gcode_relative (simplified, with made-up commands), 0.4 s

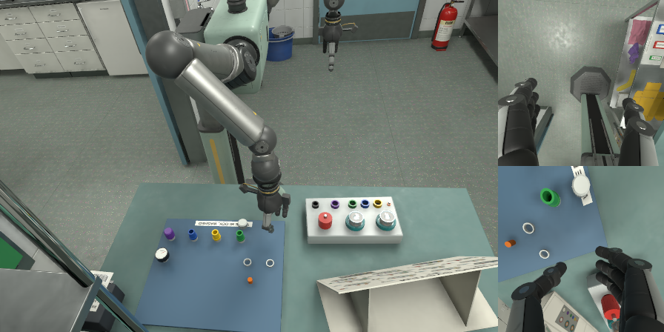R 203 -575 104, 3 -1 -100, 24 97 0, 45, tips 0 -32 145, 23 31 146, 0 31 147, -23 31 146. L 381 155 236, 0 0 -100, 0 -100 0, 126, tips 0 76 145, 23 -74 147, 0 -74 147, -23 -74 147. Base. Camera 312 -1157 945, -19 68 -71, 98 14 -12

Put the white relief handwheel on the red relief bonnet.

T1 G91 G1 X-85.1 Y25.0 Z-29.7 A-0.1 B0.3 C42.3 S45.0
